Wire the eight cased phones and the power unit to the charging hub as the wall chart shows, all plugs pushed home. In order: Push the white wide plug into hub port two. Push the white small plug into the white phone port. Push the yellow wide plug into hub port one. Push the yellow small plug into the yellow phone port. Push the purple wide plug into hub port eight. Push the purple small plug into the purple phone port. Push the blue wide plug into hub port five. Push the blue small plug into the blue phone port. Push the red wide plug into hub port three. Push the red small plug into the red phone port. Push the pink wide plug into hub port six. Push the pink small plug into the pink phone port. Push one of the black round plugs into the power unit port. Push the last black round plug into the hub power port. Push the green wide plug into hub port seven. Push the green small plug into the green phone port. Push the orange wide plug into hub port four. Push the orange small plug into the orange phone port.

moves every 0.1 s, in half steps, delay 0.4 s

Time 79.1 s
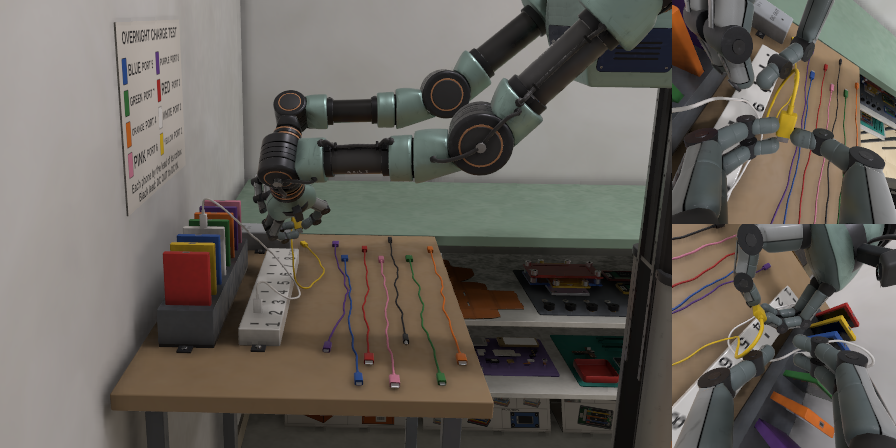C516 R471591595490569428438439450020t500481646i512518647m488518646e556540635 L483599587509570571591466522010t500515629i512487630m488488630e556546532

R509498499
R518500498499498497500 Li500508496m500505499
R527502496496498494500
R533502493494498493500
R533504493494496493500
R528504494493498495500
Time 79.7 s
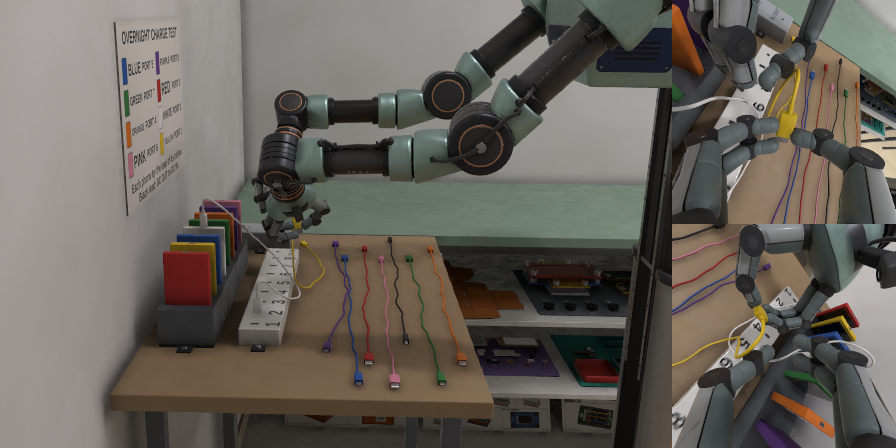C516 R472591595491569428438440450020t500481646i512518647m488518646e557540635 L483599587509570571591466522010t500515629i512487630m488488630e556546532

R520504493497498497500
R513504494t500504500i500496500m500497501
R507502494t500505500i500495500m500496501 Lt500494496i500507496m500504498
R504502495t500505500i500495500m500496500 Lt500495497i500506497m500503499
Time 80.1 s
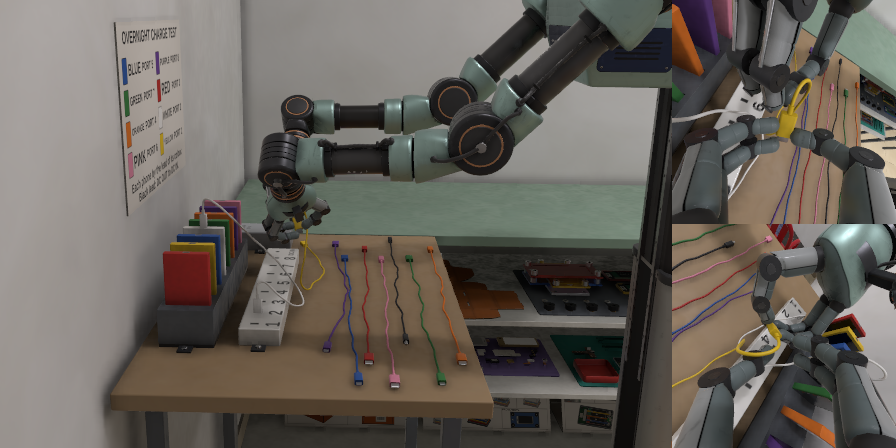C516 R478592593495566425436440451020t500481645i512518647m488518646e560543635 L483599587509570571591466522010t500515629i512488630m488488630e556546532

R504502495t500505500i500495500m500494500
R504500495t500505500i500495500m500494500
R505500498t500505500i500495500m500495500 Lm500503498
R504500500t500505500i500500499m500494500
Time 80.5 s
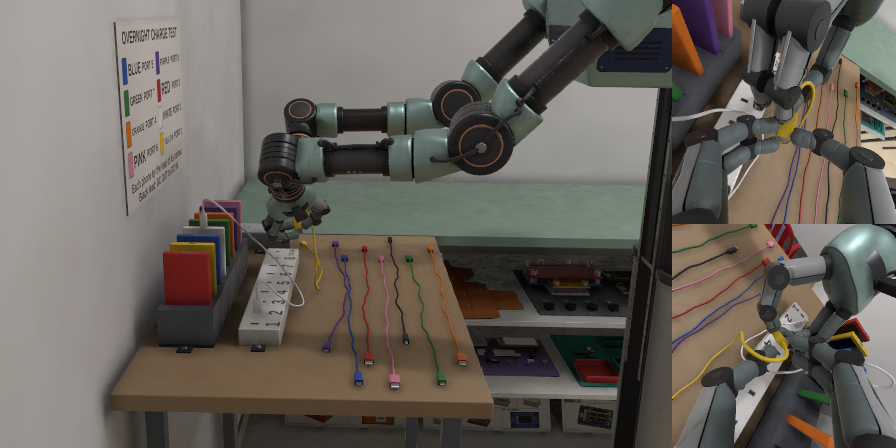C516 R480594592497566425436441451013t500485645i512514647m488515647e561545634 L483599587509570571591466522010t500515629i512488630m488488631e556546532

R504500500t500501500i500501500m500494500
Rt500499500m500494500
R503498497i500499500m500494500
Rt500507497i500494498m500495498
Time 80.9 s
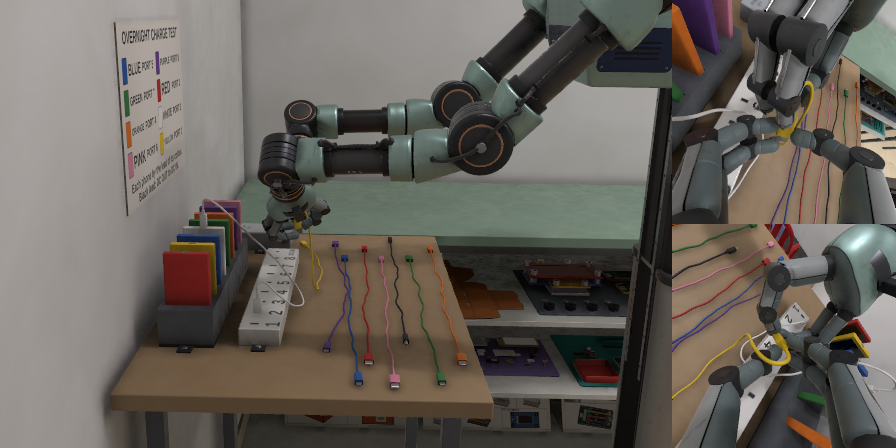C516 R480594591497566425436441451003t500490646i512511647m488509647e562545634 L483600587509570571591466522010t500515629i512488630m488488631e556546532

R503500499t500520490i500485493m500488492
R503500499t500528483i500478489m500481488
R503498499
Rt500525484i500478489
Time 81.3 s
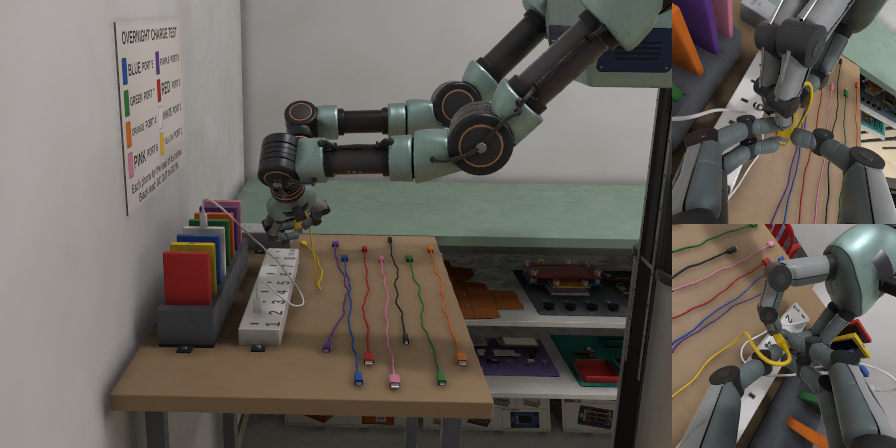C516 R480594591497566425436441451001t500490646i512512647m488503647e562545634 L483599587509570571591466522010t500515629i512488630m488488630e556546532

R503498497
Rt500525484i500477489
Rt500526483i500477488m500484490
R503500497t500527482i500475487m500483489 Lt500494497m500504498
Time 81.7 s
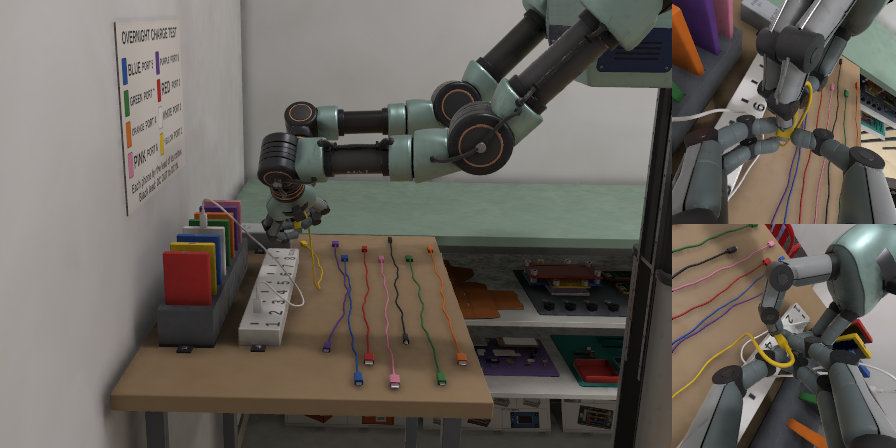C516 R480595591497566425436441451000t500495644i512511646m488498644e562545634 L483599587508570571591466523010t500515629i512487630m488488630e556546532

Li500507496
Lt500492496i500508496m500505497
R503498499
hold
Lt500495497i500506497m500504498
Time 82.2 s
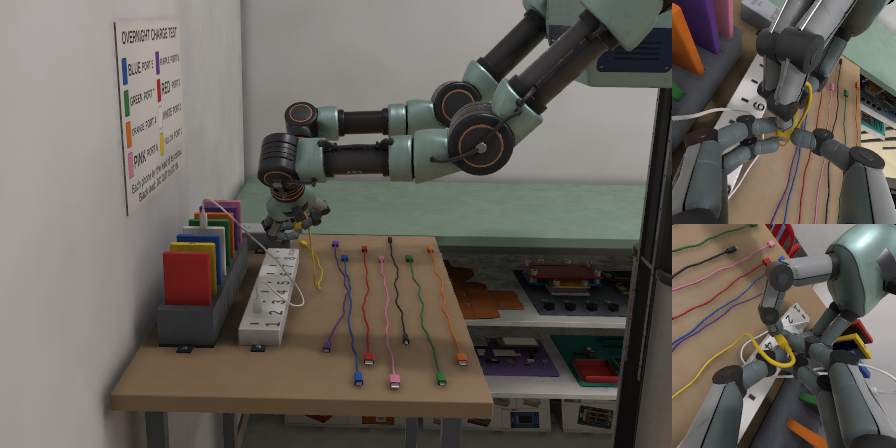C516 R480595591497566425436441451000t500495644i512511646m488498644e562545634 L483600586509570571591466523010t500515629i512487630m488488630e556546532

Lt500498499i500502499m500501499
Lt500501500i500499500m500499500
L504496501t500502500i500498500m500498500
Lt500504500i500497500m500497500
Lt500505500i500496500m500496500
Li500496500m500494500
Lt500502500
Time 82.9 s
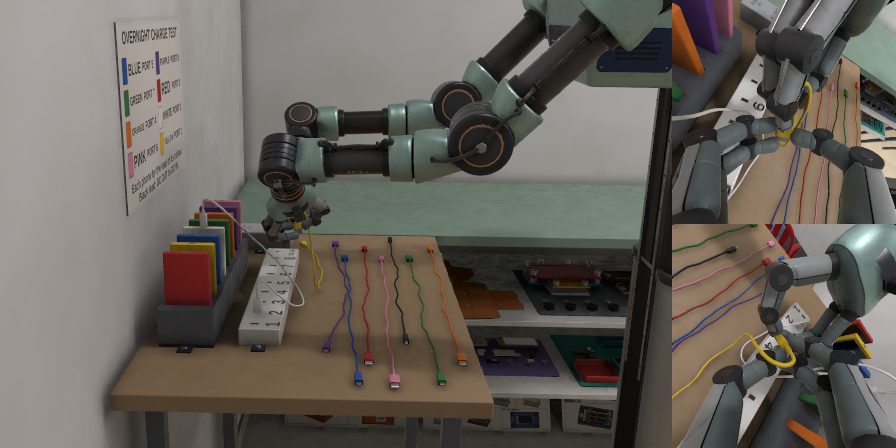C516 R480595591497566425436441451000t500495644i512511646m488498644e562545634 L483600586509570571591466523011t500515629i512487630m488488631e556546532

hold
Lm500499500
Lm500501500
Lm500501500
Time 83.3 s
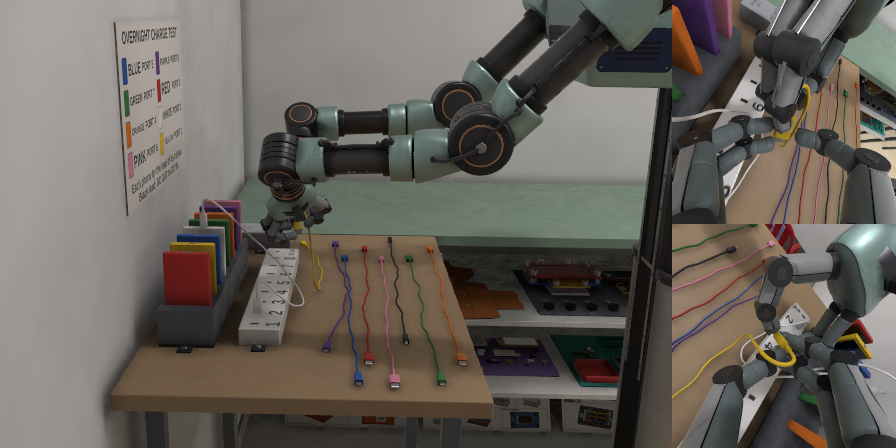C516 R480595591497566425436441451000t500495643i512511646m488498644e562545633 L483599587509570571591466522020t500520629i512482630m488483631e556546532

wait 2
L503498497
L505500491
L507504483
L507506471
L510506463
L510506468
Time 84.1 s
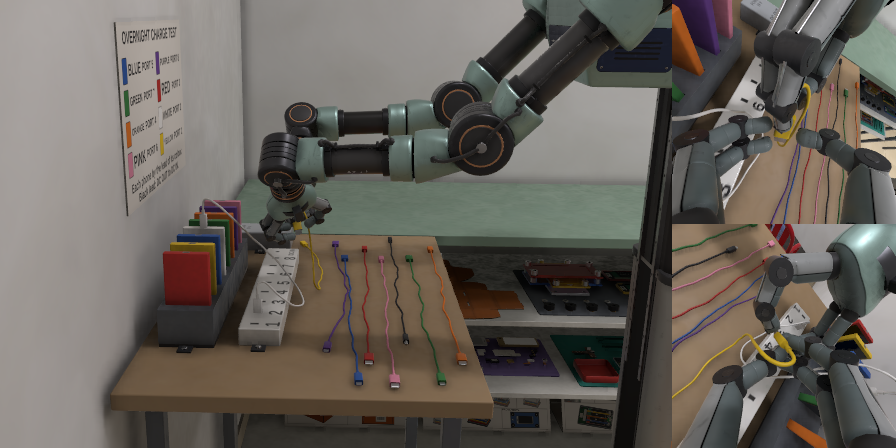C516 R480595591497566425436441451000t500495643i512511646m488498644e562545633 L483599586509570571591466522022t500520629i512481630m488481631e556546532

L508504475
L504502489
L503500497
hold
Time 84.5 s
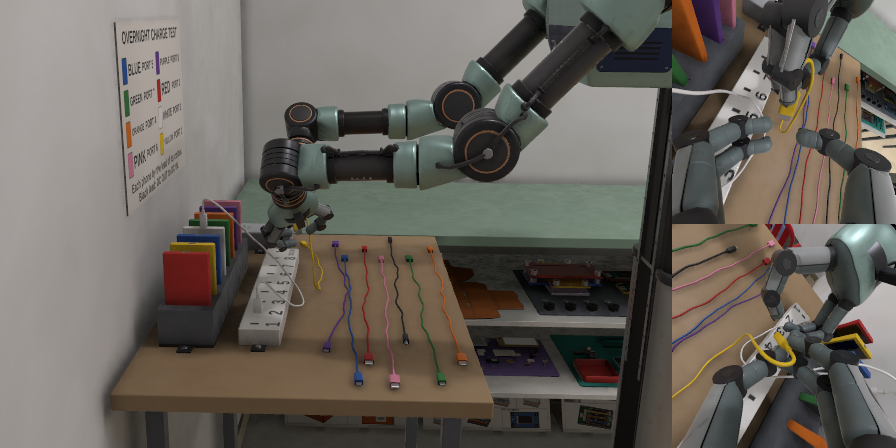C516 R480595591497566425436441451000t500495643i512511646m488498644e562545633 L484601580508570571591466523022t500520629i512481630m488481631e558548529

hold
hold
hold
hold
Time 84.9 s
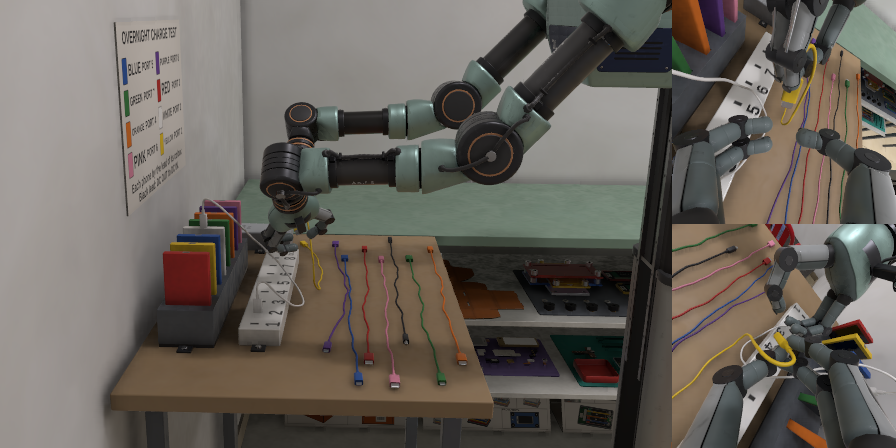C516 R480595591497566425436441451000t500495643i512511646m488498644e562545633 L485602578509570571591466522022t500520629i512481630m488481631e559548527

R502498505502502501500 L507500494502504507500
R500500511504506500500 L512502485501510515500
R500500517508508501500 L519504478498514521500
R498500523512510502500 L521504474498518527500
R497502525513510501500 L524506473499522530500
R497502525513510501500 L524506471499522530500
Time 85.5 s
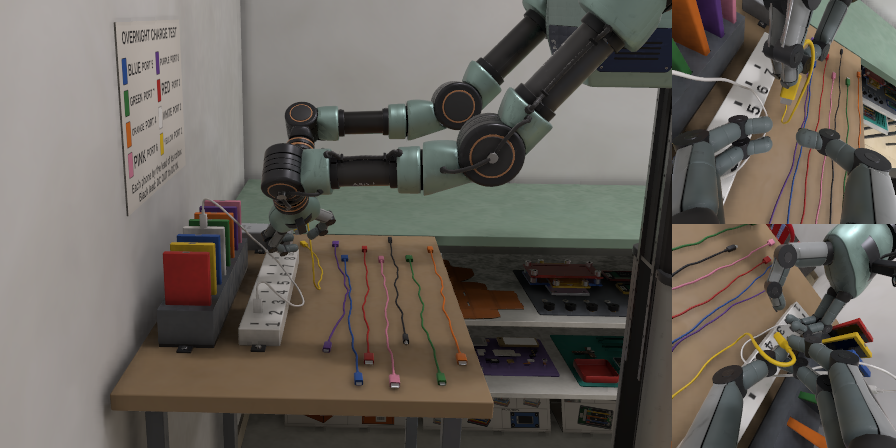C516 R480595591496567426436441451000t500495643i512511646m488498644e562545634 L485602577508570571593469520022t500520629i512481630m488481631e559549527

R495502524513512501500 L526504472497522529500
R495502524513512501500 L528502472497522529500
R495500524513512501500 L529500475497524529500
R497500525512510502500 L529500475496524526500
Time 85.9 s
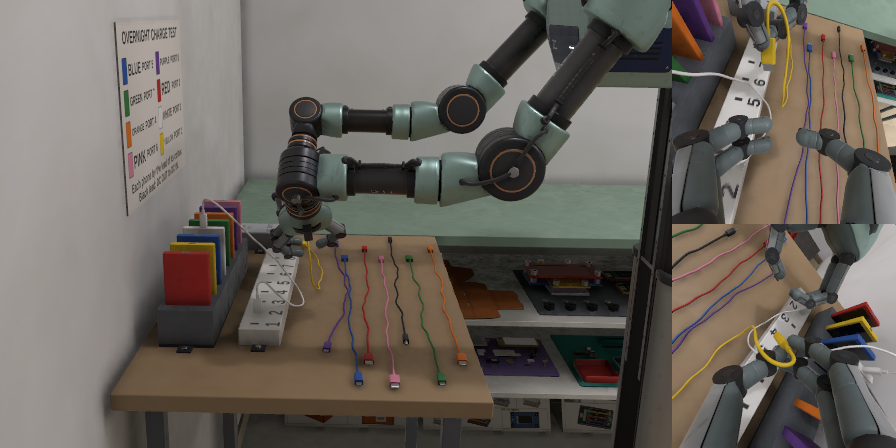C516 R479596596490572432432445451000t500495643i512511646m488498644e564547634 L489604571503572569599489507022t500520629i512481630m488481631e566554524

R497502525512510502500 L531500476496524526500
R495502524513510501500 L532498478496524526500
R495502524514512501500 L534496479495524528500
R495502524514512501500 L534494479494524528500
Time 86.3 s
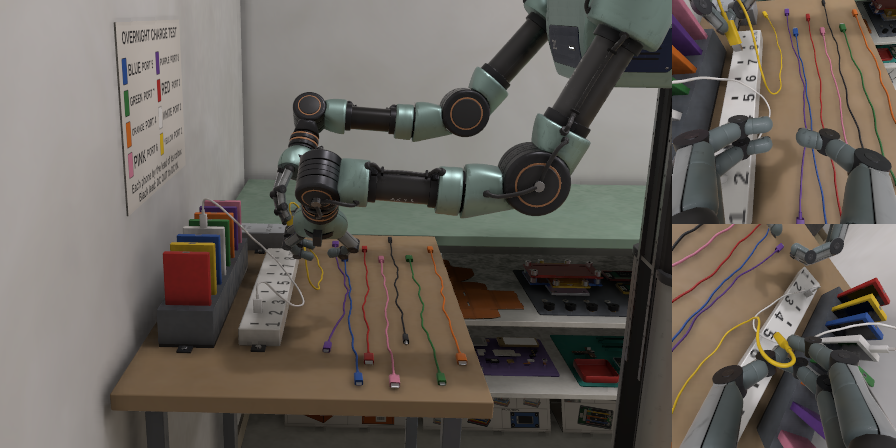C516 R477597602484579440428449452000t500495643i512511646m488498644e566549634 L495604565499574568599511489022t500520629i512481630m488481631e574559520

R498502523513510501500 L534494479494524526500
R495502524513510501500 L536492480494524526500
R495504524513512501500 L537492482494524526500
R495502524512512502500 L536490484494526526500
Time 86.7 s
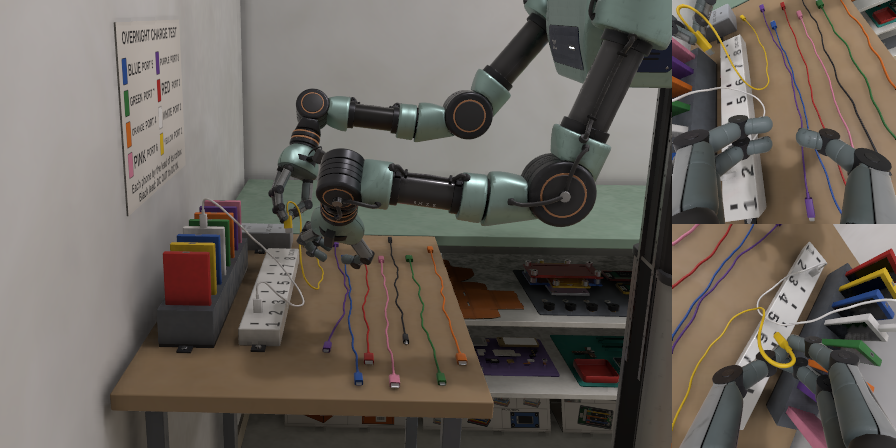C516 R476598607479584450425453454000t500495643i512511646m488498644e568550634 L501604560496575566591530472022t500520629i512481630m488481631e583562517

R497502525514510503500 L538488485494528526500
R495502524513510501500 L537488487495526524500
R497500518511508500500 L530490488495520519500
R497500514508506501500 L523492492497514514500
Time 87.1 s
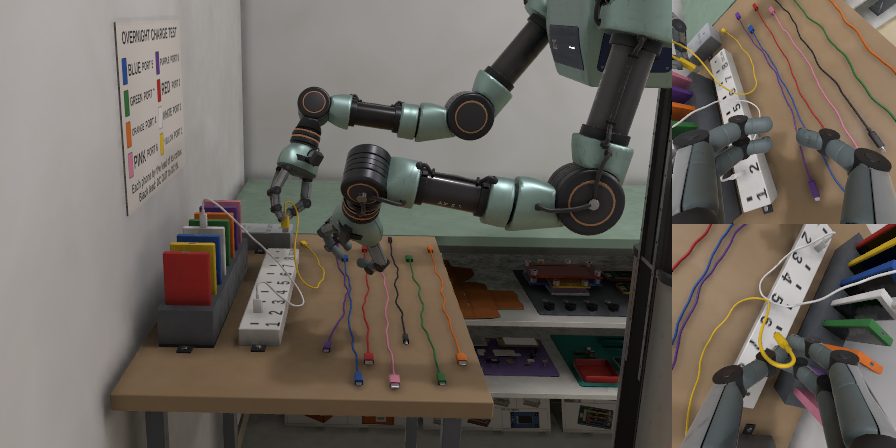C516 R474599613475588460421457456000t500495643i512511646m488498644e568551634 L509603556492577563577545454022t500520629i512481630m488481631e591564514

R500500506 L512496496
L504498500499502502500
hold
hold
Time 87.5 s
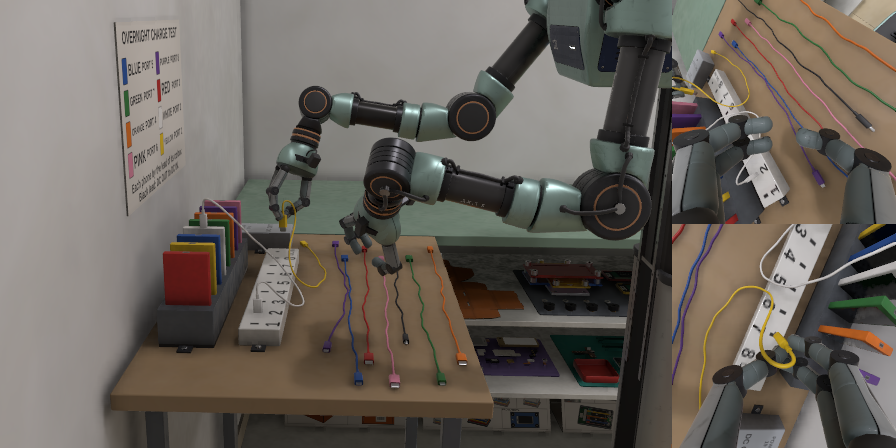C516 R473600618472591469419460457000t500495643i512511646m488498644e569551633 L515601553490578562559554441022t500520629i512481630m488481631e599565510

hold
hold
L502500501
hold
hold
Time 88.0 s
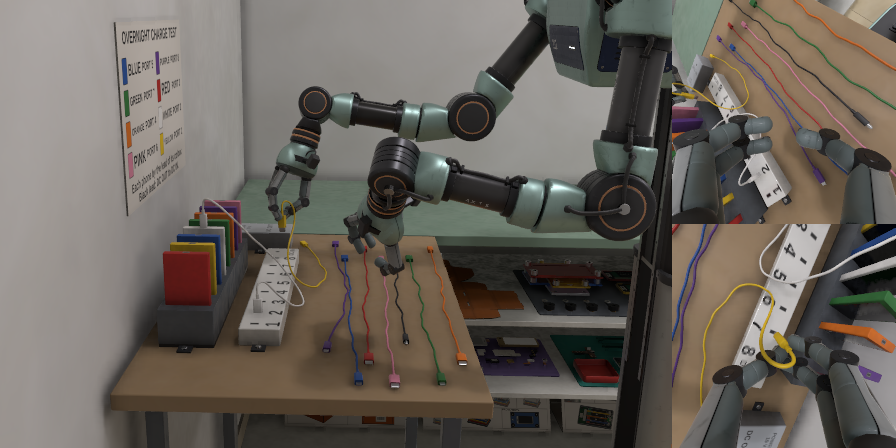C516 R473600618472591470418461458000t500495643i512511646m488498644e569551633 L516601552490578561557555439022t500520629i512481630m488481631e601565510

hold
B500500503
B499500514
B498500528
B498500542
B497500553
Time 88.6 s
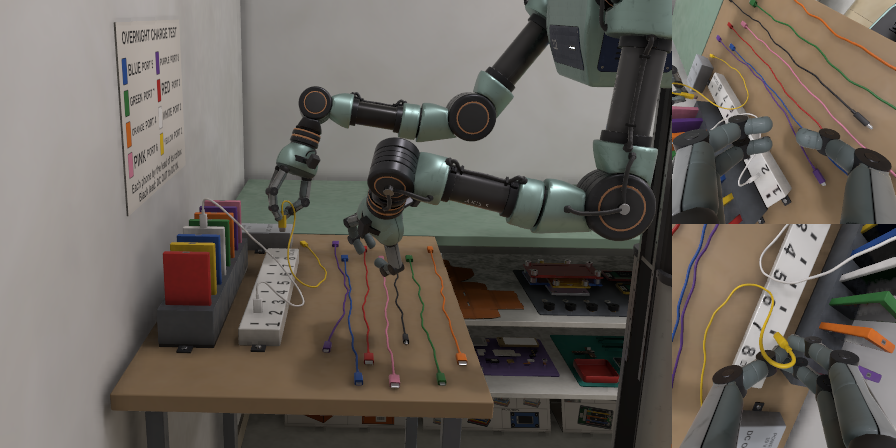C516 R473600618472591470418461458000t500495643i512511646m488498644e569551633 L516601552490578562557555439022t500520629i512481630m488481631e601565510

B496500562
B496500570
B496500573
B496500574
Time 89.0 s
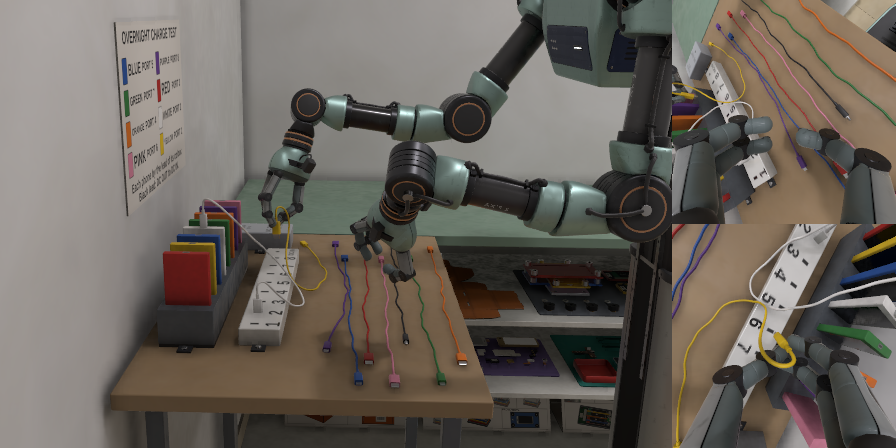C516 R470600603475591467423460450000t500495643i512511646m488498644e565551628 L520601542484578560563555445022t500520629i512481630m488481631e607565508

B496500569
B497500562
B497500552
B498501541
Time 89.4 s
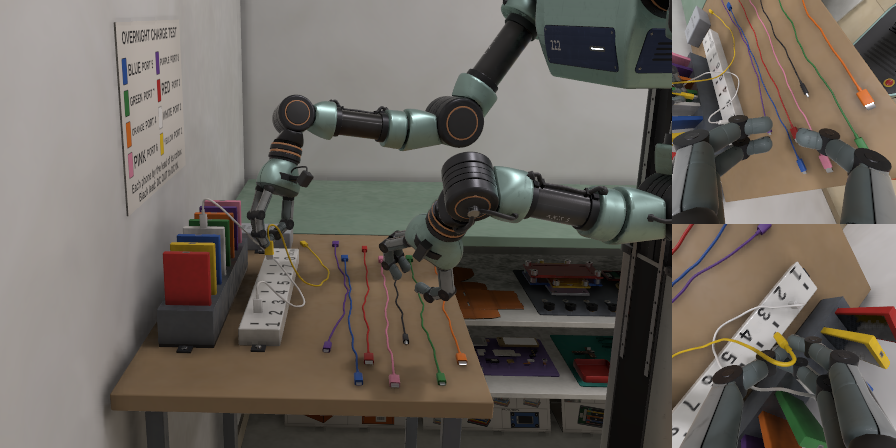C516 R470600569482591463435461435000t500495643i512511646m488498644e558551614 L531601519472578556573555459022t500520629i512481630m488481631e622565505

B498501528
B499500514
hold
hold
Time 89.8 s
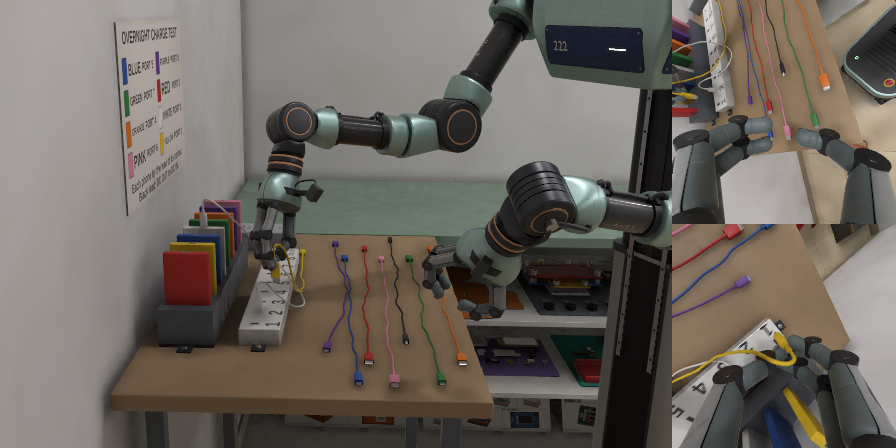C516 R475600540489591460447461425000t500495643i512511646m488498644e553551600 L544601502463578550579555473022t500520629i512481630m488481631e637565504

hold
hold
hold
R495498509505506504500
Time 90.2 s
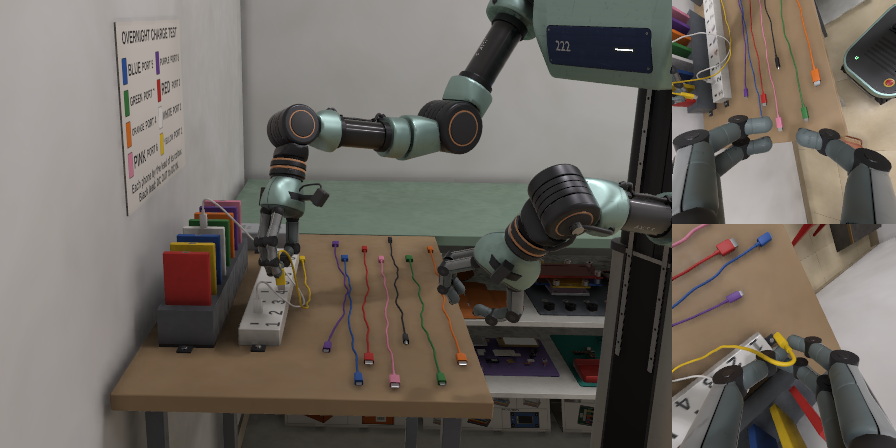C516 R477600534490591460450461423000t500495643i512511646m488498644e553551596 L547601499461578548580555476022t500520629i512481630m488481631e642565505

R484502519510510508500
R472510528515516510500
R464518531518518514500
R462536522513514510500
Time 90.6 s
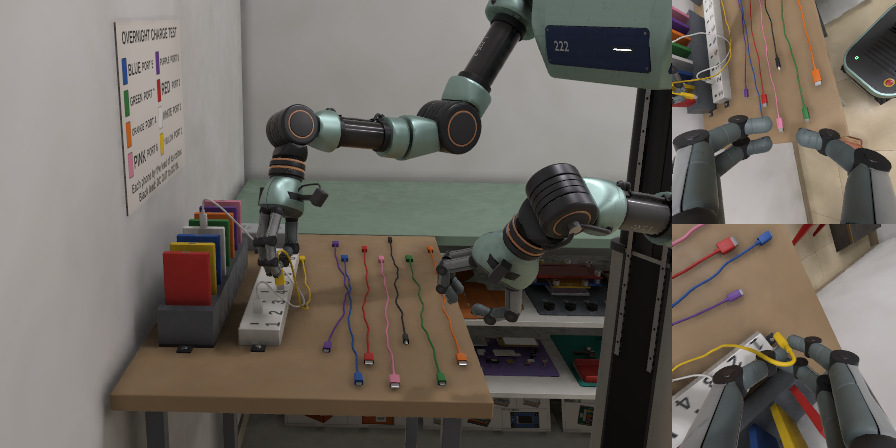C516 R476600535490591460450461423000t500495643i512511646m488498644e553551596 L547601499461578548580555476022t500520629i512481630m488481631e641565505

R466552510507506505500
R476546506503502503500
R490530503
R499512502
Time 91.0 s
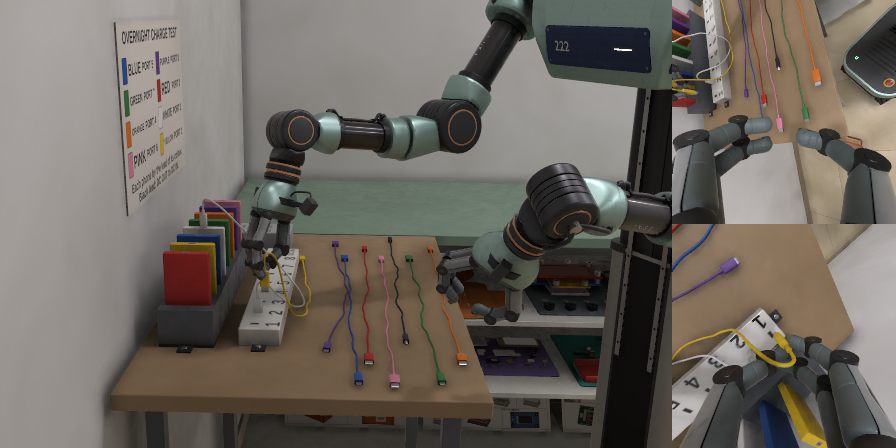C516 R469604541479594472444465425000t500495643i512511646m488498644e552550595 L547601499461578548580555476022t500520629i512481630m488481631e642565505

hold
hold
hold
hold
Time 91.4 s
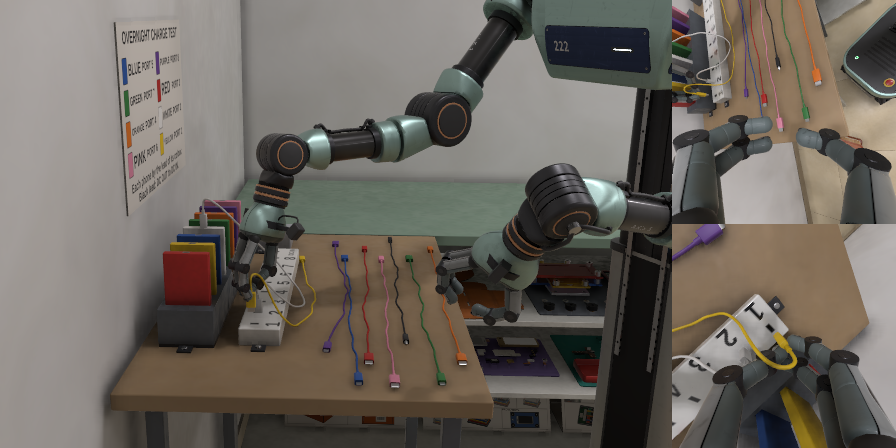C516 R464613542477594475443466425000t500495643i512511646m488498644e548547594 L547601499461578548580555476022t500520629i512481630m488481631e642565505

hold
hold
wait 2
R504500501
R504504501
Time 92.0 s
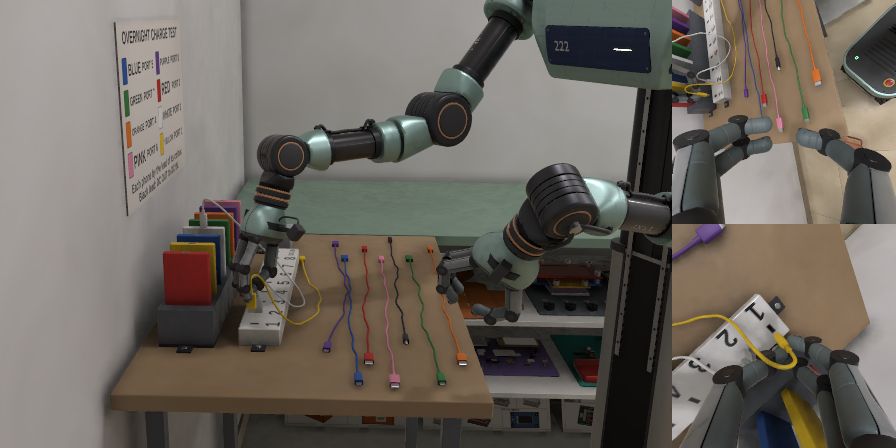C516 R465613542477594475443466425000t500495643i512511646m488498644e548547594 L547601499461578548580555476022t500520629i512481630m488481631e642565505

R506506500502500501500
R506506500
R506506500
R506506502502502501500
R506506502
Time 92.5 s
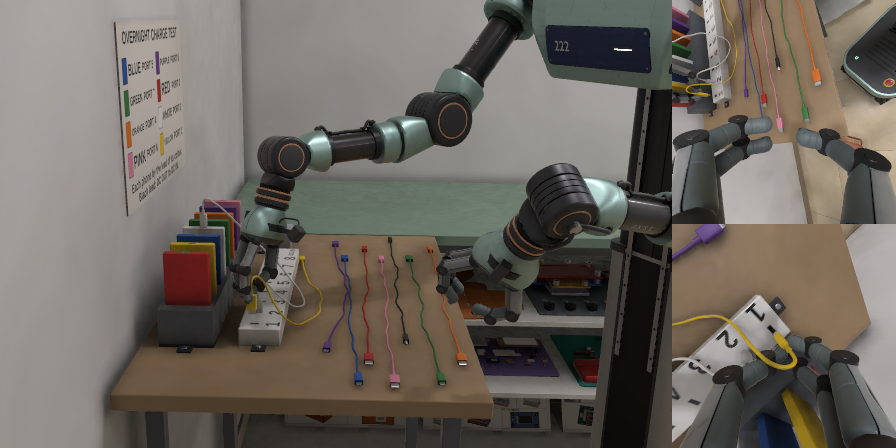C516 R465614542477594475443466425000t500495643i512511646m488498644e548547594 L547601499461578548580555476022t500520629i512481630m488481631e642565505

R504506501
R503508503
R501508503
R501508503
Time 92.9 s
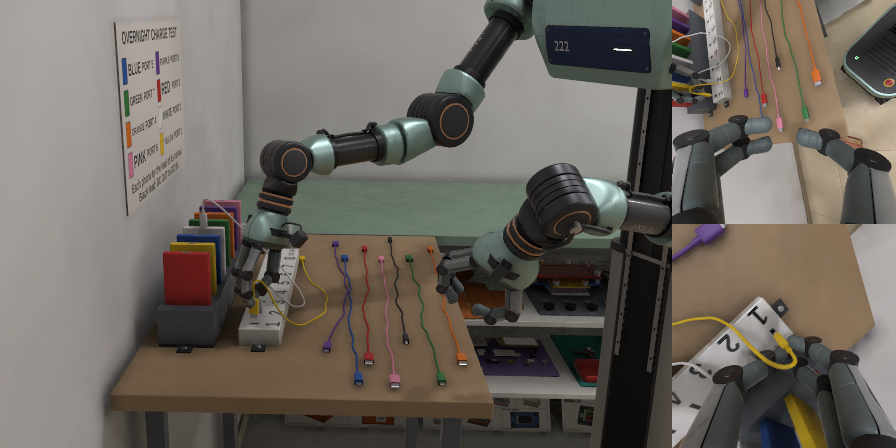C516 R466616541476594476443467425000t500495643i512511646m488498644e548547594 L547601499461578548580555476022t500520629i512481630m488481631e642565505

R502506501
R503506503
R505506504
R505510504
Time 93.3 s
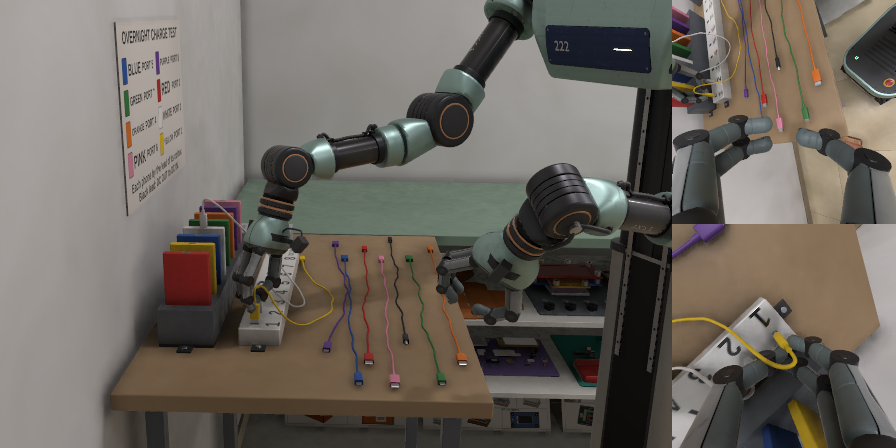C516 R466618542476594476443467425000t500495643i512511646m488498644e548547594 L547601499461578548580555476022t500520629i512481630m488481631e642565505

R505514504
R507516505
R507520505
R509520505
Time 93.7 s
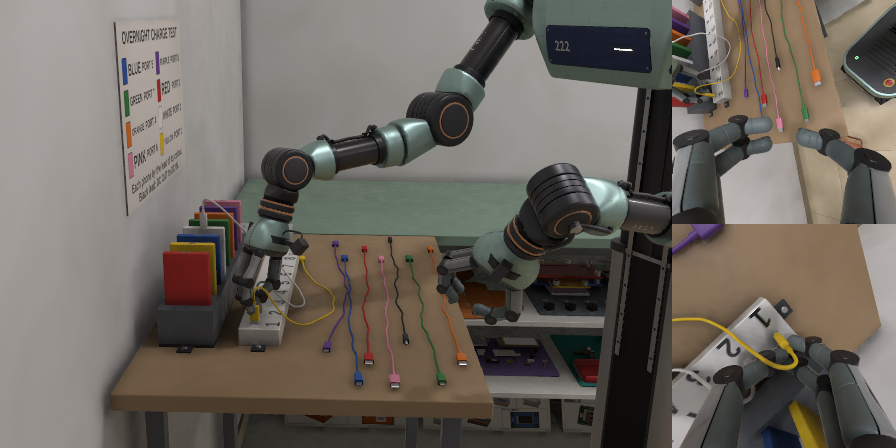C516 R466619542476594476443466425000t500496643i512512646m488498644e548547594 L547601499461578548580555476022t500520629i512481630m488481631e642565505

R509520505
R509522505
R509524505
R507522505
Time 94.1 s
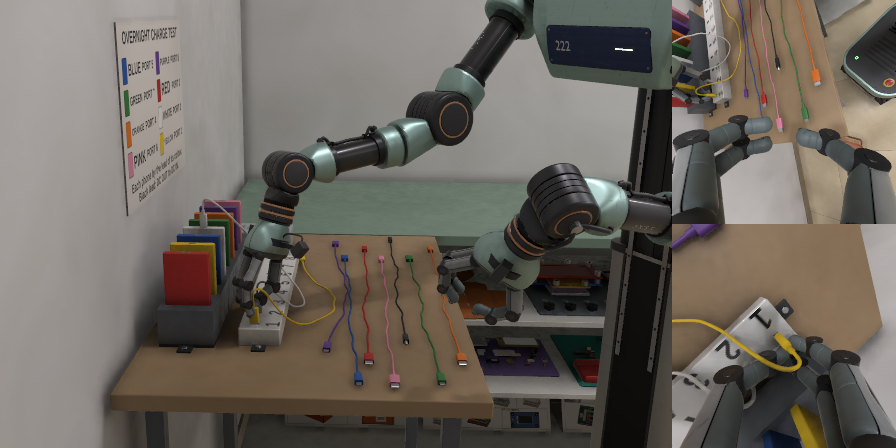C516 R466620542476594476443466425000t500498642i512513647m488498643e548547594 L547601499461578548580555476022t500520629i512481630m488481631e641565505

hold
hold
hold
R506508502501500498500t500522486
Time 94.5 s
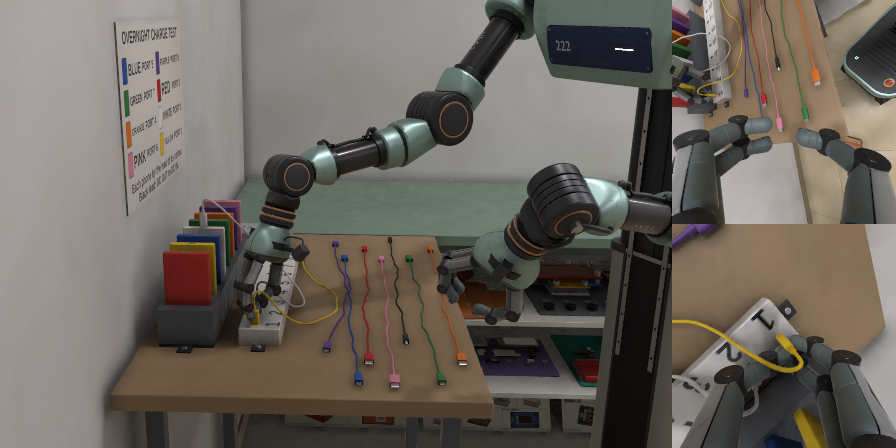C516 R466621542475594476443466425000t500499642i512514647m488498643e548547594 L547601499461578548580555476022t500520629i512481630m488481631e641565505

R504500501500500500500
R504498501
Ri500473487
Rt500514491i500480491m500492495
Rt500497500i500493497m500508501
